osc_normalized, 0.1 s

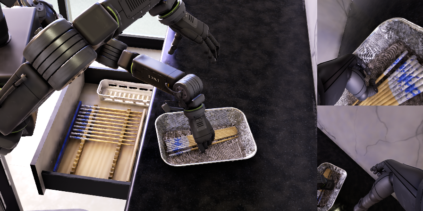R 508 -35 659, -1 0 -100, 98 -17 -1, 81, tips 13 -10 103, 18 89 104, 3 90 105, -11 90 102, -24 88 86. L 566 44 221, 14 17 -98, -29 95 12, 5, tips 15 -27 90, 15 -52 91, 5 -37 62, -9 -33 55, -18 -33 50. Base. Camera 371 -892 1362, 5 70 -71, 100 -6 1

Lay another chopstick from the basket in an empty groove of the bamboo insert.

[0.000, 0.000, 0.000, 0.000, 0.000, 0.000, -1.00, 0.000, 0.000, 0.000, 0.000, 0.000, 0.000, 0.000, 0.000, 0.000, 0.000, 0.000, 0.000, 0.000, 0.000, 0.000, -0.002, 0.003, -0.029, 0.000, 0.000, 0.000, 0.88, 0.000, 0.000, 0.000, 0.000, 0.000, 0.000, 0.000, 0.000, 0.000, 0.000, 0.000, 0.000, 0.000, 0.000, 0.000, 0.000, 0.000, 0.000]
